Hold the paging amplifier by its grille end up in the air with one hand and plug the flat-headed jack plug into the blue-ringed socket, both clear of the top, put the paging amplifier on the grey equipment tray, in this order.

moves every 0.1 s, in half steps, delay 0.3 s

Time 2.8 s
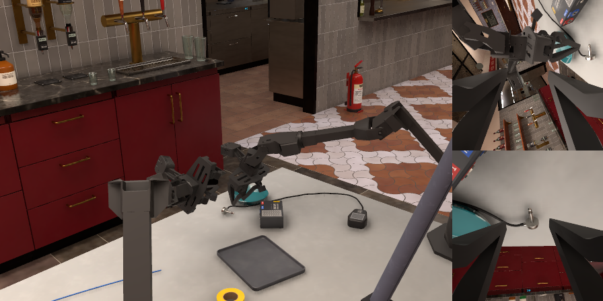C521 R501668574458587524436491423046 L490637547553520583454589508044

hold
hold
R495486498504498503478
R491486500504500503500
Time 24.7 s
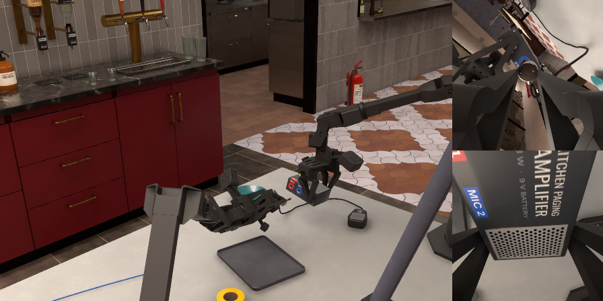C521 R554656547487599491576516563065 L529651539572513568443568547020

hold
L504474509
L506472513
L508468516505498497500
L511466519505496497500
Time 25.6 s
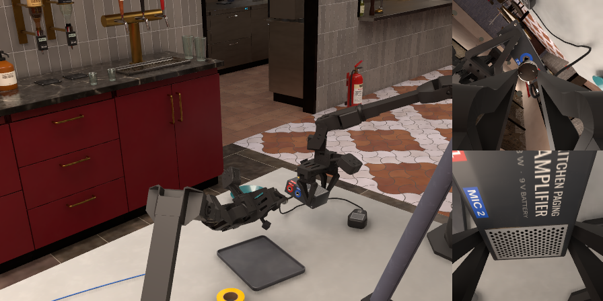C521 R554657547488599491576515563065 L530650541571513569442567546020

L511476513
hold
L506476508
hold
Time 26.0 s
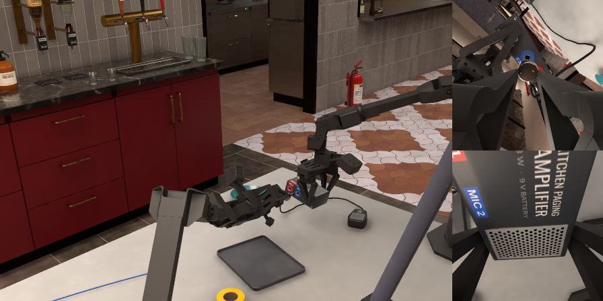C521 R554657547488599491576515563065 L532649544570513570441567546020

hold
hold
L509480500504500498500
L510484497504502498500
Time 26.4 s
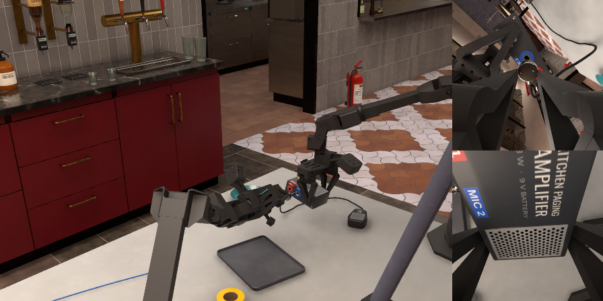C521 R554657547488599491576515563065 L532650544570513571441567546020

L512482501
L511480504
hold
L507472505505500497500
hold
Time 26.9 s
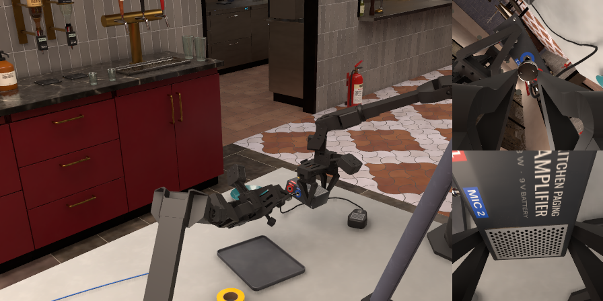C521 R554657547488599491576515563065 L533650544570513570441567546020

hold
R494486501 L507474505
R496482500 L508474507
L511474510
R495482498501500506500 L516476510
R491480495 L520478510
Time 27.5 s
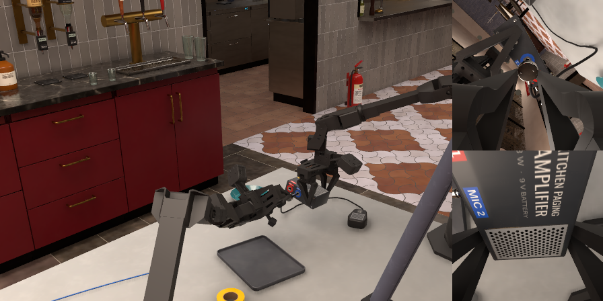C521 R554657547488599491576515563065 L533650544570513570442567546020

R489480490499498507500 L524478508
R482478477496496511500 L532476507505504497500
R476474465494492512500 L542476504
R469472450492488515500 L554476501505506497500
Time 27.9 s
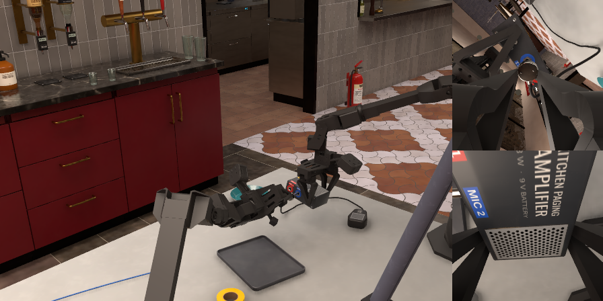C521 R554657547488599491576515563065 L535650545570513570442567546020

R463470429488482517500 L570478493505508497500
R457466412487476519500 L584478486505512497500
R455466397488470521500 L594476479505514497500
R452464388489466523500 L602476473
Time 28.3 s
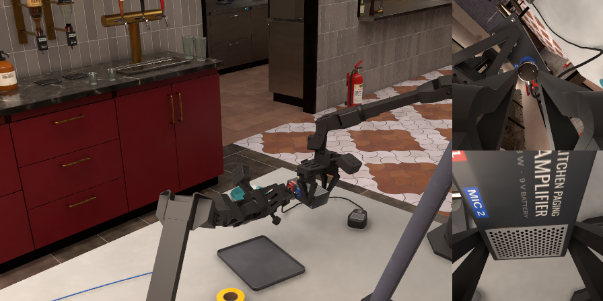C521 R554657546487599489577517561065 L536650547570513571442567546020

R456466390491464522500 L603476470504516498500
R460466395
R466468401495462518500 L597476466506516499500
R474470428502466513500 L577466472508512498500
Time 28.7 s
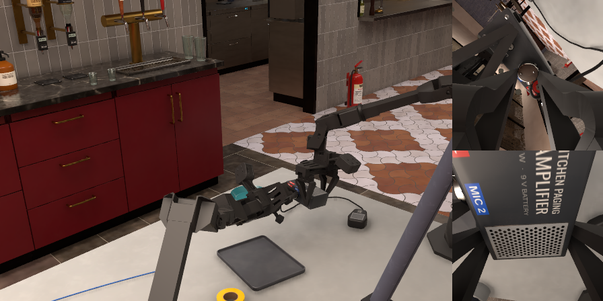C521 R552657544484597484578523558065 L538651549570512571442568546022

R484476459508470507500 L554458478508508498500
R494482487514474502500 L536458487508506498500
R501484511518480500500 L518458496508502498500
R506486526517486498500 L505458502
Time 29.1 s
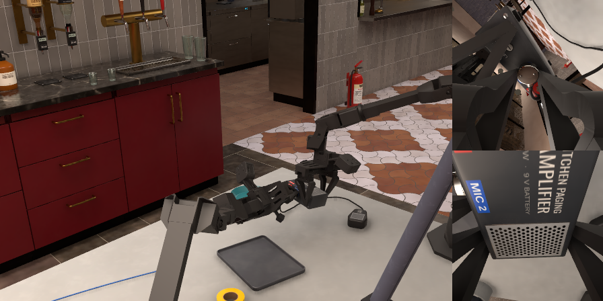C521 R552657544483597484579523557065 L539650550570512571442568545021

R510486535514494498500 L496458506508500498500
R508486534 L492458506
L491458509507498497500
R500484522504506503500 L495456507
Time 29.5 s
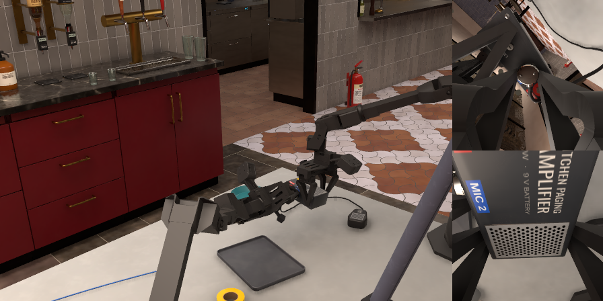C521 R553657545487599489574517565065 L539651550570513570441567546021

R496484515503506505500 L500456504507500497500
R495484513
hold
hold
L501464502505500497500
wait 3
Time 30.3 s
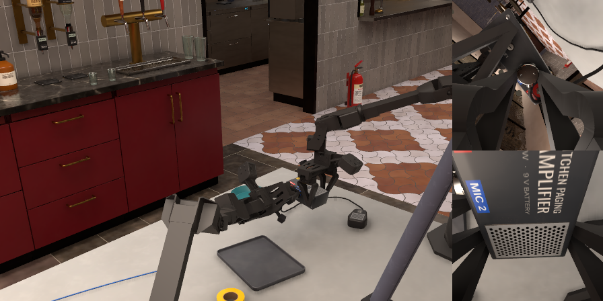C521 R554657545488599491573515567065 L540651550570513570441567546021

L501464502505500497510
L501464502505500497508
hold
R494484505
L496458497507500497500
L483444484509500496500
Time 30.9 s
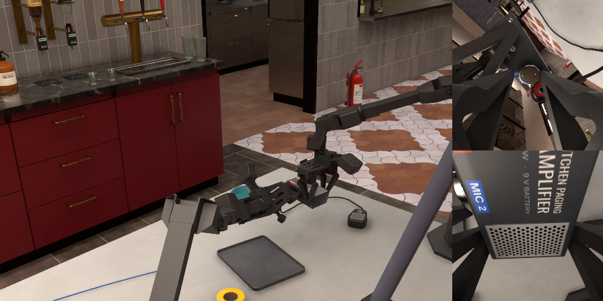C521 R554657546488599491574515566065 L540651550570513570441567546029

L465432464
L445418438512498497500
L429412417512498497500
L424424397510498502500
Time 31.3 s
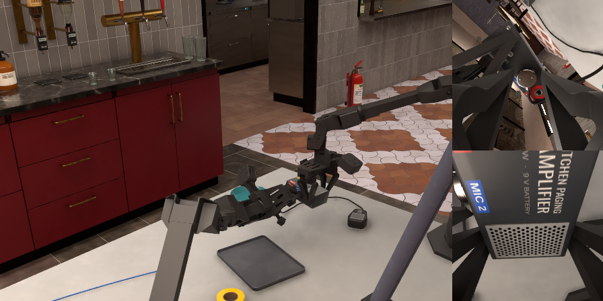C521 R554657546488599491574514566065 L539653548570514570441567546029

L424436384505498506500
L424446370504498513500
R487484495500502504500 L425452363502498519500
R472484478499506503500 L430456365503498521500
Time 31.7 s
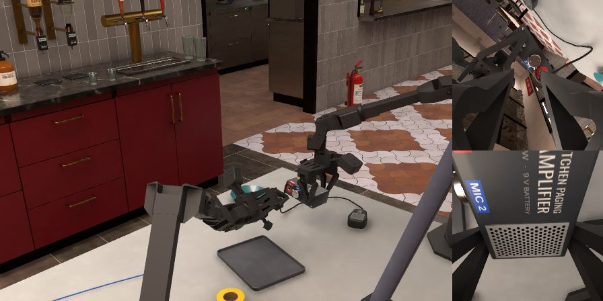C521 R554657546488599491574514566065 L529648535569514570440565546029

R451484459496516502500 L433458366502498523500
R428484439494532501500 L437464366502500523500
R416484432491546500500 L438468361501500521500
R409484431488558499500 L439470360502500517500
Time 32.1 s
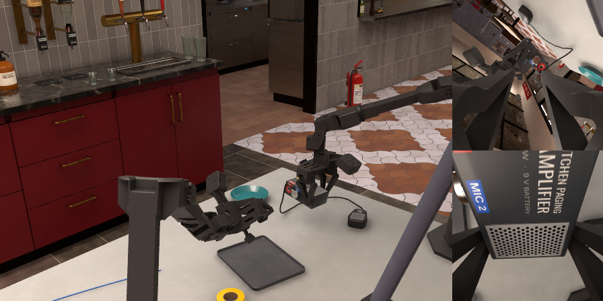C521 R553657545489599491576514563065 L518645513567523571432559545029

R408482433487564500500 L444472365501498515500
R407480436487570500500 L449476376502498513500
R411480439486574498500 L457480397503498510500
R412482438486576498500 L466484421
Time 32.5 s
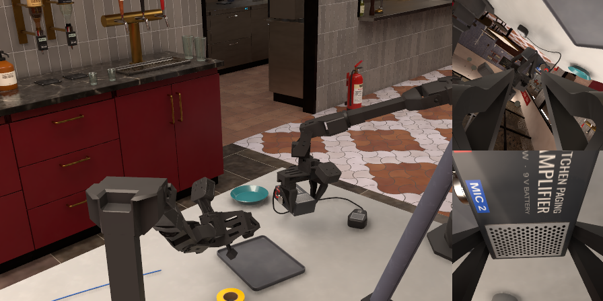C521 R541658535489599489591514538065 L508643491564532570426551544029

R415486439486578498500 L478486444502500504500
R418488440486578498500 L487486469
R420490441486578498500 L492486484503500501500
R425492445486576498500
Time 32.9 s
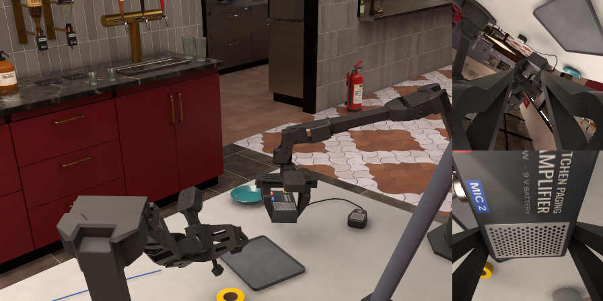C521 R528658525488598487599511493065 L502641475561536570423548543029

R426496447484578499500
R427500451487578500500
R431510453487574500500 L498488501
R438524459487564502500
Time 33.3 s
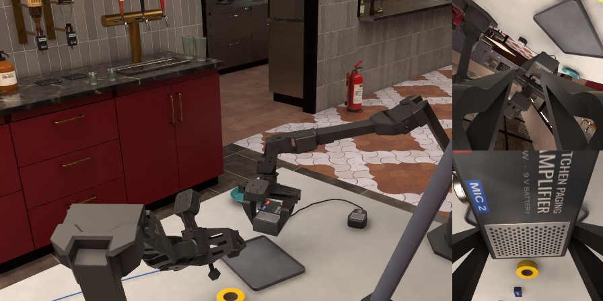C521 R517660516486598485585504448065 L501641472562537570423548543029

R450536466490550503500
R467540478493530503500
R481534487
R487522495
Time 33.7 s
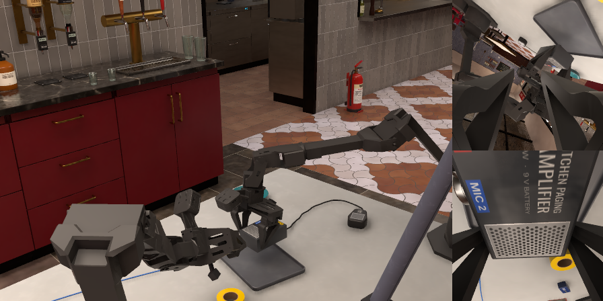C521 R508667509484597485556496417065 L501641472562537570423548543029

R492516497
R492508497
R492502497
R494498496
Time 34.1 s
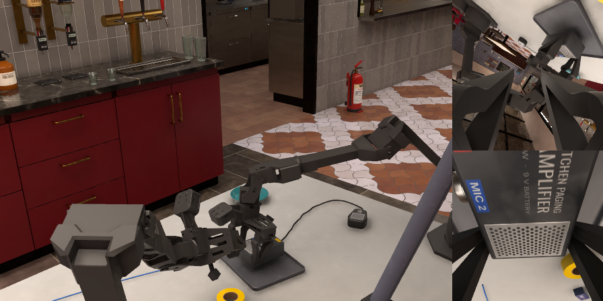C521 R506675508482597484548495413065 L501641472561537570423548543029

R494496496
hold
hold
hold
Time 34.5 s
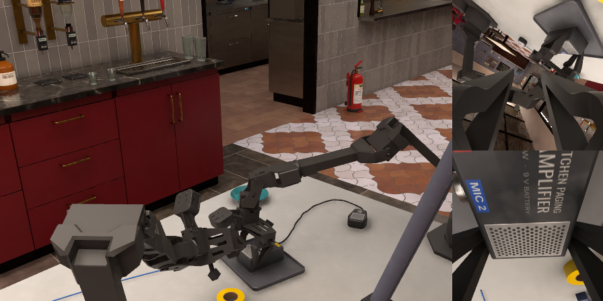C521 R505677508482597484548495412065 L501641472561537570423548543029

R498494496501498502510
hold
R496482497
R493454499499500507500
R492432502
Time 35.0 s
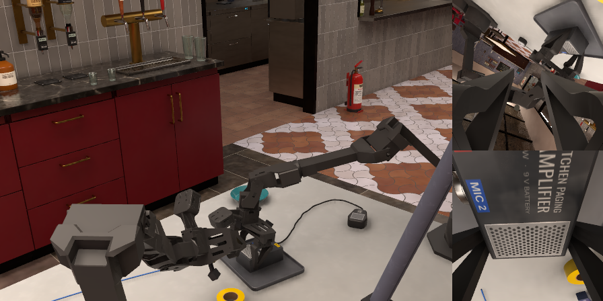C521 R505678508482597484548495412066 L501641472561537570423548543029

R491418504498502510500
R492402506499502512500
R495388507
R504378509
